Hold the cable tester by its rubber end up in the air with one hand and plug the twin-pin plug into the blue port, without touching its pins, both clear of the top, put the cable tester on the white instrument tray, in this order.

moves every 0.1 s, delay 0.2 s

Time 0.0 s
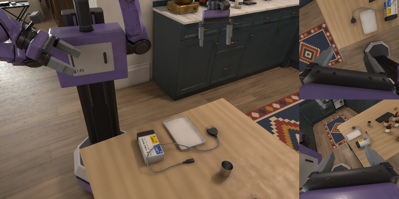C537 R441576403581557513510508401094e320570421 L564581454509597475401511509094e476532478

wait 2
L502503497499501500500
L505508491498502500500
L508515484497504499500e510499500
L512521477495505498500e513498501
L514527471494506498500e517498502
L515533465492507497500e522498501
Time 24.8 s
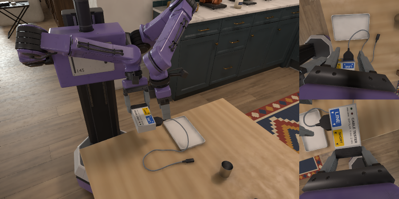C537 R487638419512593465406500466070e404562415 L514627403516599500512498401056e533549479

R512505488500498500500 L519496511498524496500
R516518484500496500500 L519498512499523496500
R516531484500495500500 L518500513499523496500
R511537489499495500500 L517502513498523496500
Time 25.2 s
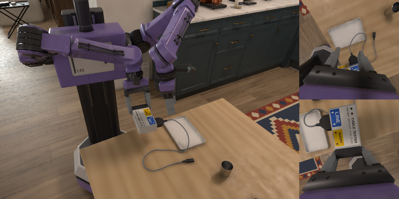C537 R489638418512593466406500465070e405564415 L521625406520598492483496402056e537550487

R505535494499496500500 L515504514498524495500
R501527499 L513506516498523495500e519519529
R500519501 L511507517498523496500e523529528
R500511500 L510509517499523496500e527539529
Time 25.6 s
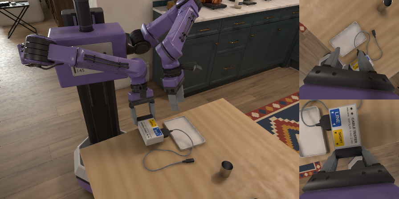C537 R493648413513593467408499461070e409571414 L527625410521597485459495409056e541552497

R500507500 L509510517499524496500e525544528
R500504500 L507512517499524496500e523549528
L504512517498523496500e520554529
L502512516498522496500e516556526
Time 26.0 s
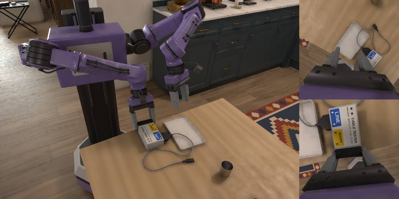C537 R494655413514593466409499459070e410573413 L531628417520595476432496427056e550564507

L501512515498521496500e511556523
L500510513499518496500e507549519
L500508510499514497500
L500505506500508498500
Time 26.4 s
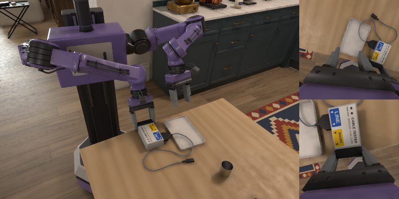C537 R493655413514593466409499460070e410574413 L532632423517593469415498448056e556583517

hold
hold
hold
R500500500500500500500
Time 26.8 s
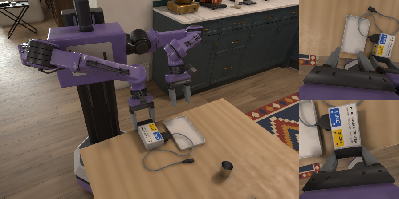C537 R493655413514593466409499460070e410574413 L532634425515593466409500459056e557594520

hold
hold
hold
R500499500
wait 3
R500500500500500500524 L499500500500500500538
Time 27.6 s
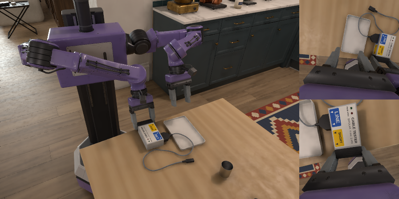C537 R493655413514593466409499460070e410574413 L532634425516593466409500459056e557594520

hold
hold
hold
hold
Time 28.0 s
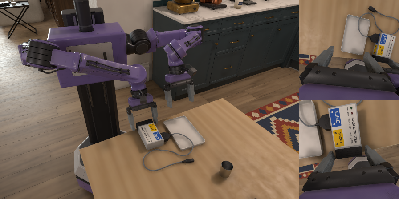C537 R494655413514593466409499460094e410574413 L532634425516593466409500459094e557593520

R498495502
R495487504501499500500
R486475505 L495499499
R475465504 L486499496500501500500
R463460499 L472499492501501500500e499467480
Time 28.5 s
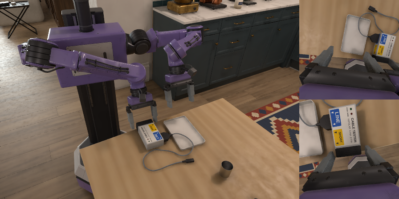C537 R493653414514593466409499459094e409573413 L532634425515593466409500459094e557593520

R453460494 L457500488502501501500e497458467
R446465489 L446501484502501501500e492451455
R442469485 L440503482502502502500
R441474483 L439504482502502502500
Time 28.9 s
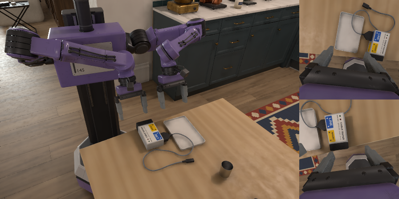C537 R483641414515593467409500459094e397564411 L525634423515593467409501460094e556584515

R443477482 L440505483502502502500
R450482484 L449507486
R460487487 L461510489501501501500
R473493492 L476509493
